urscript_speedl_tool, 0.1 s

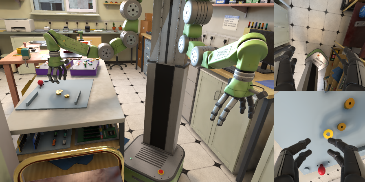R -470 423 1078, 1 100 1, -28 1 -96, 46, tips 18 -31 147, 18 31 147, -18 31 146, -18 -31 147. L 365 356 588, 0 100 0, -93 0 -37, 126, tips 18 74 147, 18 -74 147, -18 -74 147, -18 74 147. Base. Camera 494, 1 41 91, 100 -3 0

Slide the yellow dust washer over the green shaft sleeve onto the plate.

speedl(in_tool([0.015, 0.091, 0.033, -0.01, 0.01, 0.29]), a=5) # right
rq_move(162) # right
set_thumb([0.000, 0.000, 0.000]) # right
set_index([0.000, 0.000, 0.000]) # right
set_middle([0.000, 0.000, 0.000]) # right
set_ring([0.000, 0.000, 0.000]) # right
speedl(in_tool([0.000, 0.000, 0.000, 0.00, 0.00, 0.00]), a=5) # left
rq_move(0) # left
set_thumb([0.000, 0.000, 0.000]) # left
set_index([0.000, 0.000, 0.000]) # left
set_middle([0.000, 0.000, 0.000]) # left
set_ring([0.000, 0.000, 0.000]) # left
set_base([0.000, 0.000, 0.00])
